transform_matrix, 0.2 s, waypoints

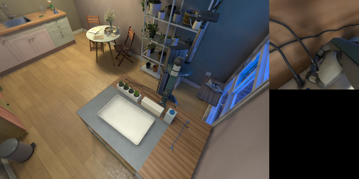R 506 -311 852, -3 -68 -73, 47 64 -61, 2, tips 18 34 106, 20 57 108, 6 45 63. Base. Camera 1271 -690 2159, -63 6 -77, 8 100 2
matrix: -0.883 0.468 -0.028 0.506 0.360 0.640 -0.679 -0.311 -0.300 -0.609 -0.734 0.852; gripper: 0.002; thumb: 0.018 0.034 0.106; index: 0.020 0.057 0.108; middle: 0.006 0.045 0.063
base: 0.000 0.000 0.000

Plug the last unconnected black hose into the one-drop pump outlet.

matrix: -0.883 0.469 -0.027 0.509 0.360 0.640 -0.679 -0.315 -0.301 -0.609 -0.734 0.853; gripper: 0.000; thumb: 0.018 0.043 0.102; index: 0.021 0.048 0.103
